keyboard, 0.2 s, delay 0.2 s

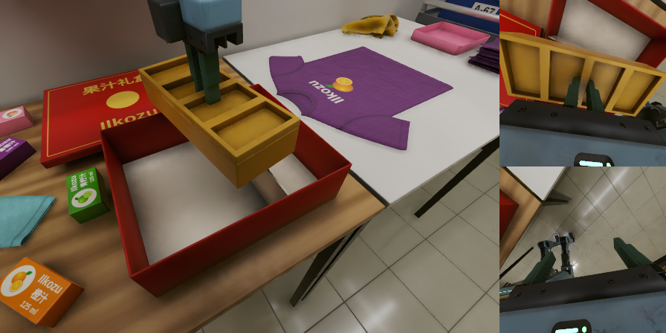R 365 99 92, 0 100 0, 100 0 -5, 110. L -60 173 296, 0 100 0, 65 -1 -76, 15. Base. Head 3 49. Camera 340, 0 75 66, 100 0 0

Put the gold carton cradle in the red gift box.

L> d33 f3 w6 e3 x4
